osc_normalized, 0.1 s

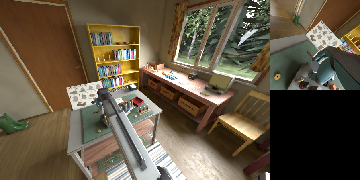R 708 -35 246, 0 -1 -100, 100 9 0, 33, tips 16 24 122, 24 71 123, 7 72 123, -8 28 64, -17 31 56. Base. Camera 24 114 797, 67 -54 -51, -63 -78 0

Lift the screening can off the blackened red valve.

[0.012, 0.048, -0.032, 0.000, 0.000, 0.000, 0.62, 0.000, 0.000, 0.000, 0.000, 0.000, 0.000, 0.000, 0.000, 0.000, 0.000, 0.000, 0.000, 0.000, 0.000, 0.000, 0.000, 0.000, 0.000]
